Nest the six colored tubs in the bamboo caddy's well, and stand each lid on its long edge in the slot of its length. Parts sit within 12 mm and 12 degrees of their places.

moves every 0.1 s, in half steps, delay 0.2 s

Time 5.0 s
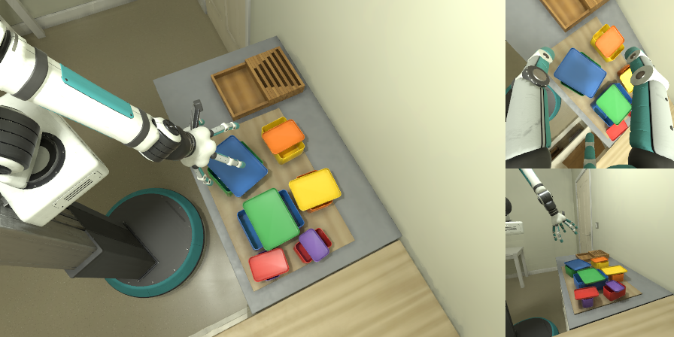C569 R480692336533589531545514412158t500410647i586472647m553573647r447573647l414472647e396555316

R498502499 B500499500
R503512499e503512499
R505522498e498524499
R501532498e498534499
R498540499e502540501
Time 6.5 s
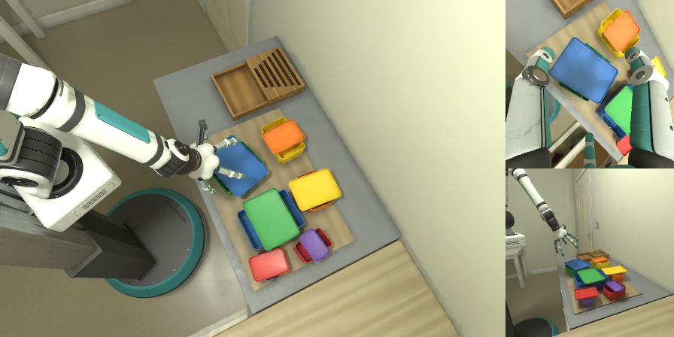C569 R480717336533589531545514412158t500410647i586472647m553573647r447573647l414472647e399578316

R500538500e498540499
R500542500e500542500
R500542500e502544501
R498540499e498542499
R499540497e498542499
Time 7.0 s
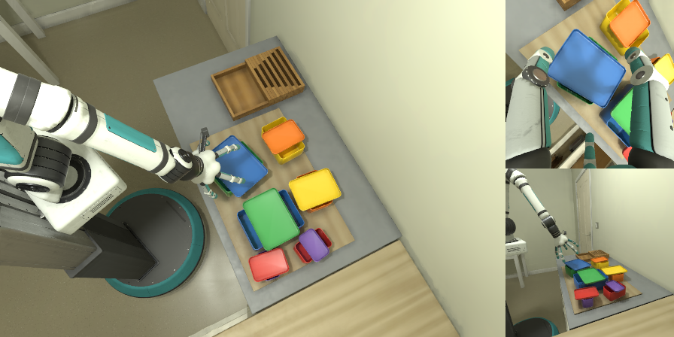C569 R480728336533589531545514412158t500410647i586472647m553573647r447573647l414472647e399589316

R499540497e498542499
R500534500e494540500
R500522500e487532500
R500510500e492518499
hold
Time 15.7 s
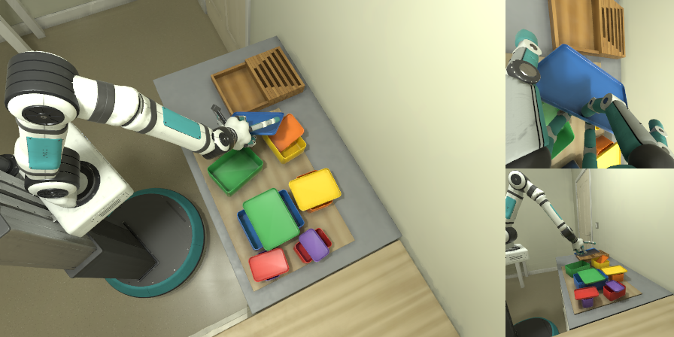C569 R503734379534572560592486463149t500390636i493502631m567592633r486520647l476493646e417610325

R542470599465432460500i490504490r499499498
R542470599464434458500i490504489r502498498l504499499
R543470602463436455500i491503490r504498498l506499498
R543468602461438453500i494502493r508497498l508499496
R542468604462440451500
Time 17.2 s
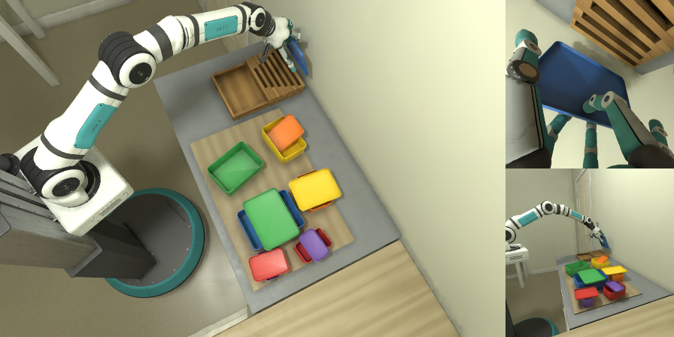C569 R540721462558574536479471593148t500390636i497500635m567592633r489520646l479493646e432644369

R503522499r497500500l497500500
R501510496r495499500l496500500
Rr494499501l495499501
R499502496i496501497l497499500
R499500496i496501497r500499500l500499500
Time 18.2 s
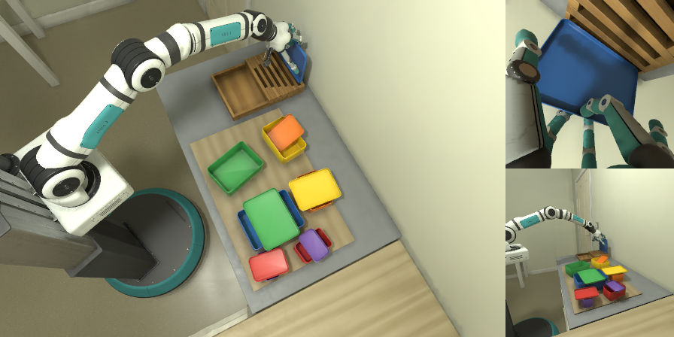C569 R542729464559572536477472593150t500390636i491502632m567592633r484520647l475493647e435653373

R499496496r511497495l510500496
Rr510496495l510498496
Rr508494495l507497496
hold
hold
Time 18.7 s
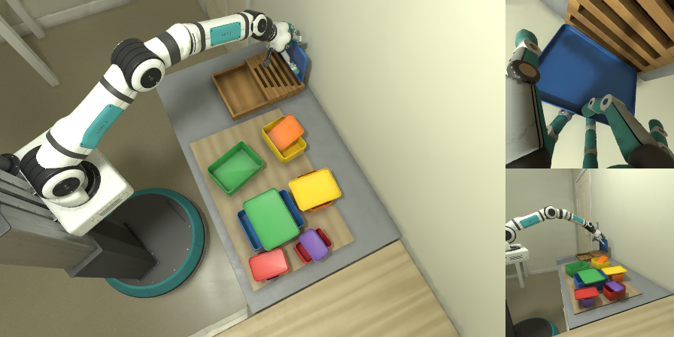C569 R542729464559572536477472593150t500390636i493503632m567592633r487522647l477493647e435653373

R499496496504500506500
R500494494509500510500
R503492492513500511500
R502492494513500511500
R502496494
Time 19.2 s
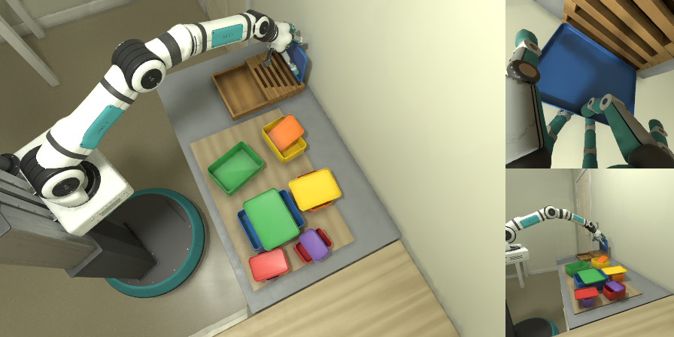C569 R542729464556573539478468592149t500390636i493502632m567592633r486520646l477493647e436653372

R499500496
R500504500
R502502501
R497502497
R492500493
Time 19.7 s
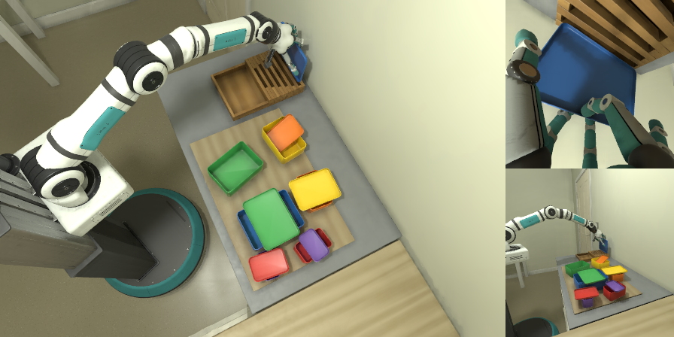C569 R542729464553574542480463591149t500390636i493502632m567592633r486520646l477493647e437653371

R497500497
R504500499
R501500498
R494500494
R497500497
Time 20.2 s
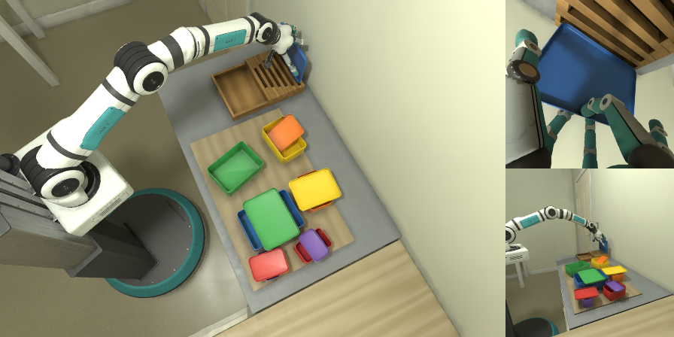C569 R542730464553574542480463591149t500390636i493502632m567592633r486520646l477493647e437653371

R504500499
R504502499
R499504496
R497504490
R500504487
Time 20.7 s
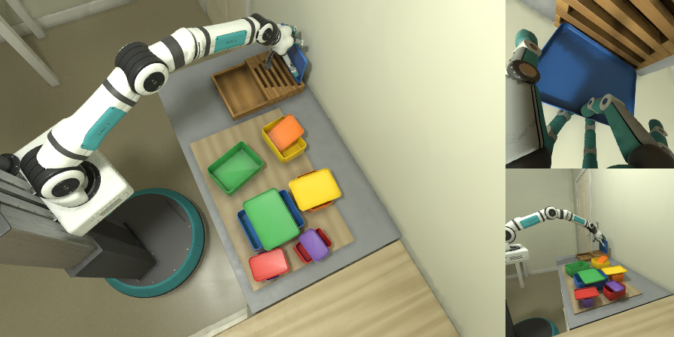C569 R543731464553574542480463591149t500390636i493502632m567592633r486520646l477493647e437654371

R501508490
R499514496
R493522502499502496500
R489526507496502492500
R489524509494500494500
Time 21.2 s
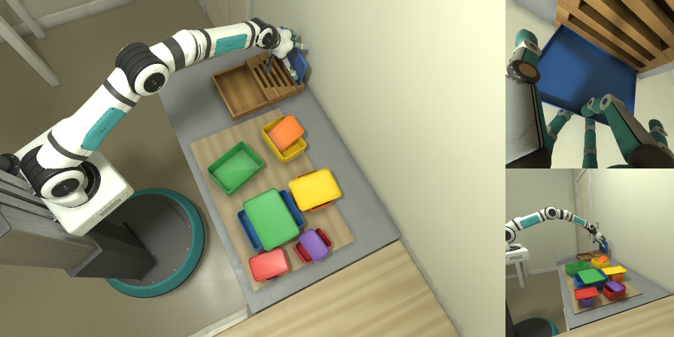C569 R543734462553574542480463591149t500390636i493502632m567592633r486520646l477492647e438654371

R493522508494500494500
R495516502
R496512499
hold
R499500497
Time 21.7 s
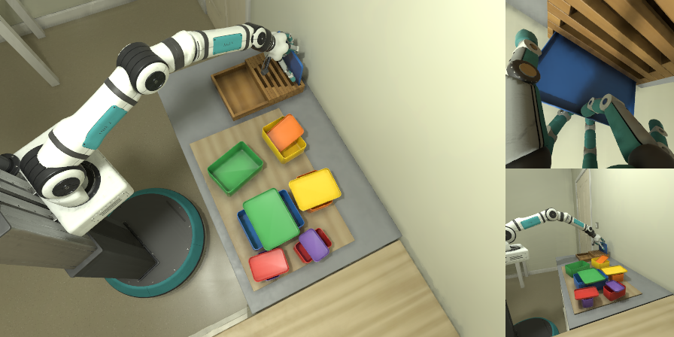C569 R541741464557572539479468592149t500390636i493502632m567592633r486520646l477492647e437657374

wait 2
Ri513496511r495506500l492498500
Ri507498503r496506499l493498499
Ri507498502r496506499l493498499
Ri507498501r497505500l495498500
Ri509497504r499501501l499499501
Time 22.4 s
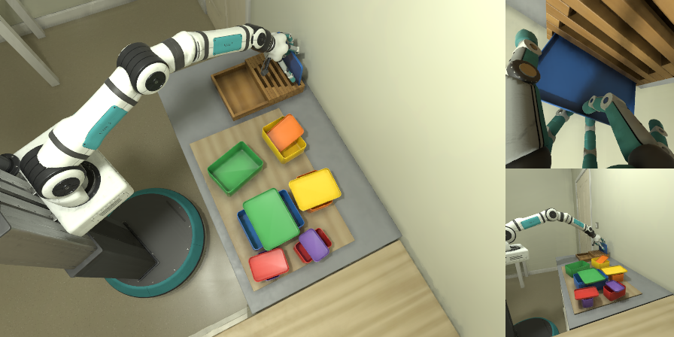C569 R541741464557572539479468592152t500390636i499500637m567592633r484523646l473491646e437657374

Ri511497506r500499501l501500501
Ri511497506
Ri511497505
Ri511496504r500499500
Ri510496503
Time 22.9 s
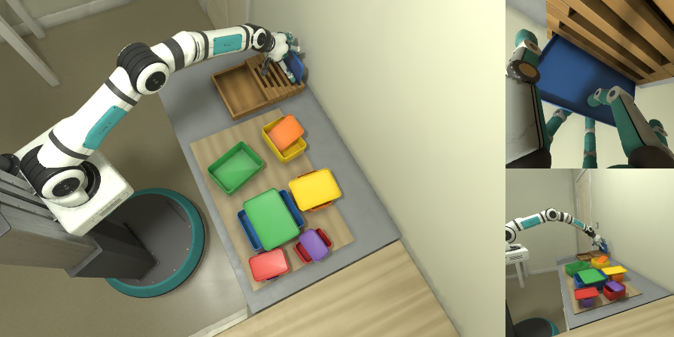C569 R541741464557572539479467592154t500390636i510497641m567592633r482526646l470490647e437657374

Ri511496503
Ri511497502
Ri509497502
R499488497
R498474495
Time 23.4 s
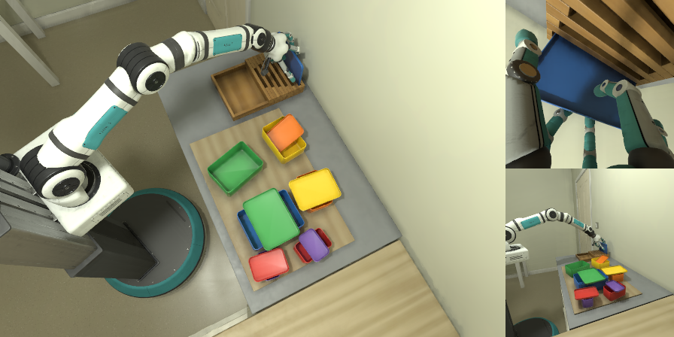C569 R541741464557572539479468592154t500390636i525492646m567592633r482525646l470490647e437657374

R494454485i501500500
R489444471499502502500
R485448433499510508500
R479464395500520517500
R477480369508530526500
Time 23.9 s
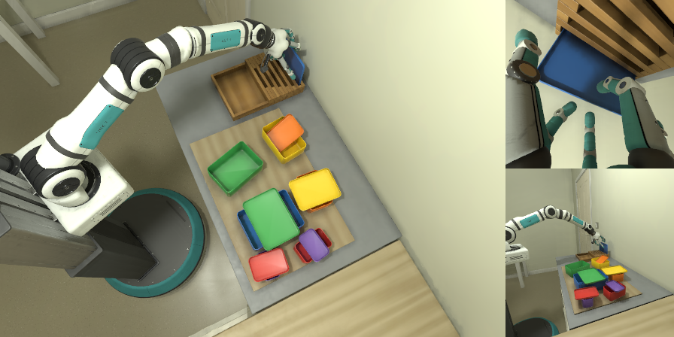C569 R540733462557572539479467592154t500390636i531490647m567592633r482525646l471490647e435650372

R476490362515540531500
R475498358520552534500
R475500358524560536500
R475502358527564537500
R475502358528566535500
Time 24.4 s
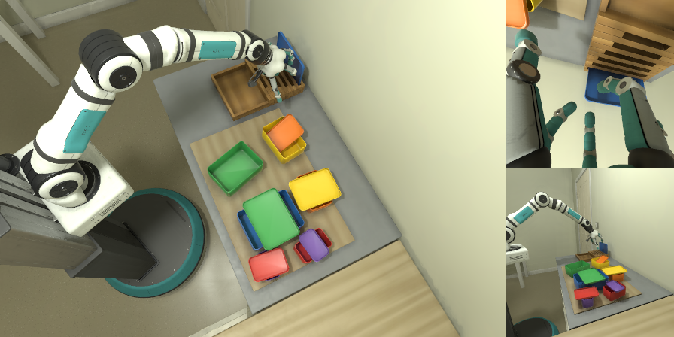C569 R534728430550581530516458589154t500390636i531490647m567592633r482525646l471490647e430630356

R475502358529568533500
R475502358529570533500
R473502357529572531500
R473502359530574529500
R473502359531576526500
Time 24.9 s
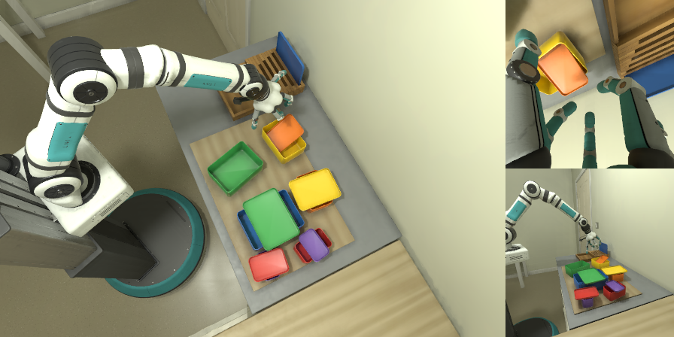C569 R527729392540588525574453548154t500390635i531490647m567592633r482525646l471490647e425618340

R474502360531576526500
R474502360532578524500
R473502359533580522500
R472502361533580520500
R471502363531580519500
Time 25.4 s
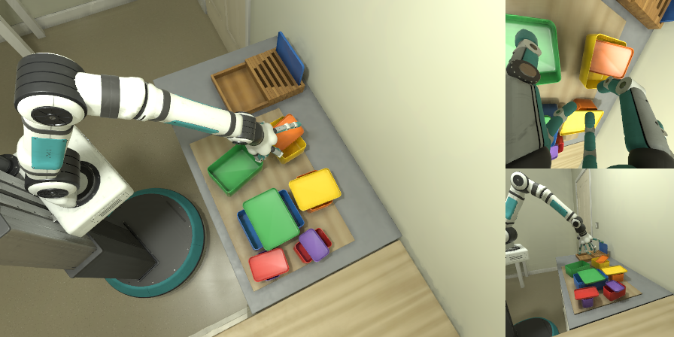C569 R520730355536590525592471475154t500390635i531490647m567592633r482525646l471490647e419611324

R471504363530580517500
R471504363529576514500
R472510367524566510500
R475516377518554508500
R479524402512538508500
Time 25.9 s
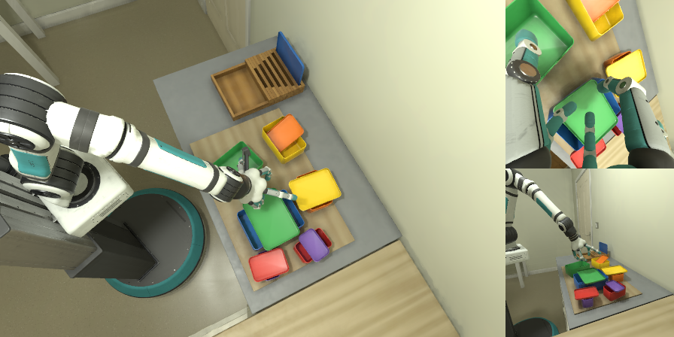C569 R514731319539588525551502414154t500390635i531490647m567592633r482525646l471490647e413608312

R486528430506524508500
R492524461501514504500
R498518482499506502500
R498510495499502502500
R499504497499500502500
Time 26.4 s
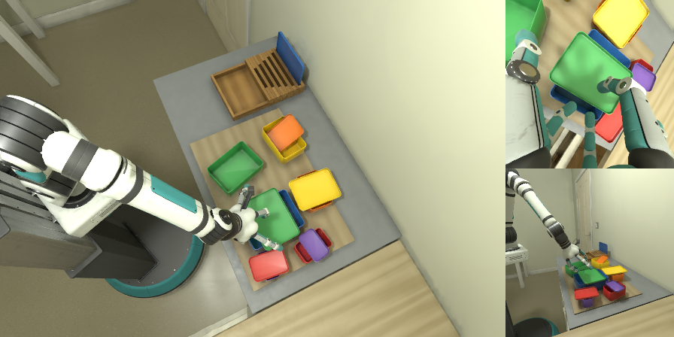C569 R510737295541589522521514403154t500390635i531490647m567592633r482525646l471490647e415609304

R498500499
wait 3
R497498501
R497498503
hold
hold
